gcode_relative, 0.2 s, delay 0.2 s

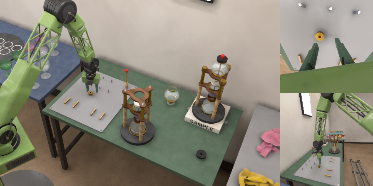R 690 182 49, 0 -1 -100, 74 -67 1, 51. Base. Camera 6 -1258 1556, 43 58 -69, 82 -57 4

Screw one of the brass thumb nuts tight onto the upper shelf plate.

G91 G1 X-0.4 Y2.0 Z-2.0 A-0.1 B0.0 C0.2 S51.1
